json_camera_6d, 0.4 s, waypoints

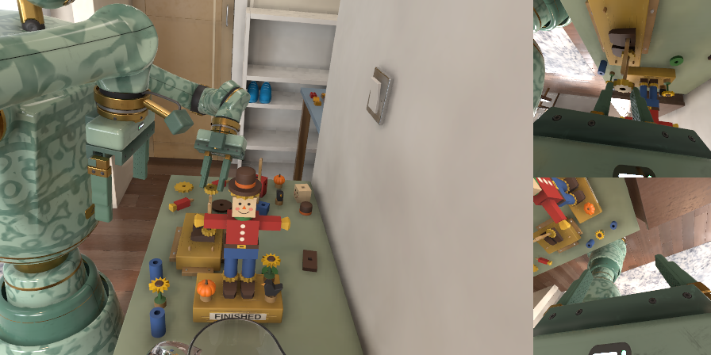R -209 18 580, -17 86 49, -12 47 -87, 110. L -126 16 916, -20 97 -16, 97 18 -15, 31. Base. Camera 635, 8 -87 -48
{"right": {"position": [-0.209, 0.018, 0.580], "rotation": [0.978, 0.208, -0.024, -0.122, 0.470, -0.874], "gripper": 0.110}, "left": {"position": [-0.126, 0.016, 0.916], "rotation": [0.119, 0.187, 0.975, 0.973, 0.175, -0.152], "gripper": 0.031}, "base": [0.000, 0.000, 0.000]}

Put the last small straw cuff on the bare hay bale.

{"right": {"position": [-0.208, 0.018, 0.580], "rotation": [0.978, 0.207, -0.024, -0.122, 0.470, -0.874], "gripper": 0.110}, "left": {"position": [-0.130, 0.021, 0.925], "rotation": [0.118, 0.187, 0.975, 0.973, 0.175, -0.151], "gripper": 0.025}, "base": [0.000, 0.000, 0.000]}
